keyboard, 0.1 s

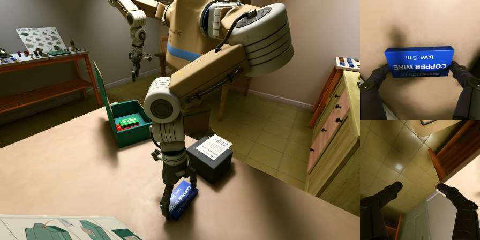R -261 334 984, -18 98 0, -1 0 -100, 64, tips 0 -40 146, 0 40 147. L 13 448 281, 14 99 -10, 61 0 79, 103, tips 0 60 147, 0 -60 147. Base. Camera 465, 1 54 84, 100 -2 0

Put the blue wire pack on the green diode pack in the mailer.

L> a7 r12 w4 e3 l1 x15
